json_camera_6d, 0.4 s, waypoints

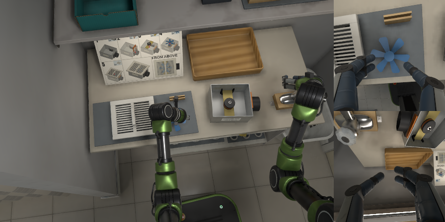R 510 -131 1078, -12 -30 95, -98 21 -6, 22, tips 0 -20 145, 12 19 146, -12 19 146. L 36 30 1255, -5 9 99, 100 9 4, 62, tips 0 40 145, 12 -39 147, -12 -39 147. Base. Camera 2099, -1 -34 -94
{"right": {"position": [0.510, -0.131, 1.078], "rotation": [0.184, 0.930, 0.317, -0.975, 0.214, -0.059], "gripper": 0.022, "thumb": [0.000, -0.020, 0.145], "index": [0.012, 0.019, 0.146], "middle": [-0.012, 0.019, 0.146]}, "left": {"position": [0.036, 0.030, 1.255], "rotation": [0.083, -0.992, 0.093, 0.995, 0.087, 0.043], "gripper": 0.062, "thumb": [0.000, 0.040, 0.145], "index": [0.012, -0.039, 0.147], "middle": [-0.012, -0.039, 0.147]}, "base": [0.000, 0.000, 0.000]}

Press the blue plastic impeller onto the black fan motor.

{"right": {"position": [0.510, -0.131, 1.078], "rotation": [0.185, 0.930, 0.317, -0.975, 0.214, -0.059], "gripper": 0.022, "thumb": [0.000, -0.020, 0.145], "index": [0.012, 0.019, 0.146], "middle": [-0.012, 0.018, 0.146]}, "left": {"position": [0.034, 0.032, 1.276], "rotation": [0.091, -0.991, 0.094, 0.995, 0.095, 0.040], "gripper": 0.053, "thumb": [0.000, 0.035, 0.145], "index": [0.012, -0.034, 0.147], "middle": [-0.012, -0.034, 0.147]}, "base": [0.000, 0.000, 0.000]}
